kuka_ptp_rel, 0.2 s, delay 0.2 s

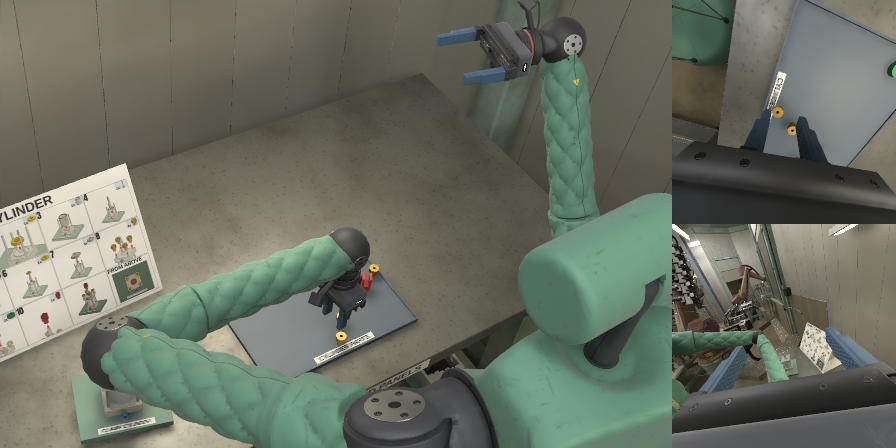R joints 42 18 1 111 -79 86 -24, 731 -161 680, 7 99 -7, 100 -8 -6, 110. L joints 60 33 -88 108 62 -84 3, 645 37 116, -1 0 -100, 95 30 -1, 36. Torso joints 832. Base. Camera -383 644 1656, 60 -33 -73, -37 -92 12

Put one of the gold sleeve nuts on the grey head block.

L: PTP_REL {A1 -0.80, A2 -0.47, A3 -0.31, A4 -1.11, A5 -0.75, A6 0.69, A7 0.04}
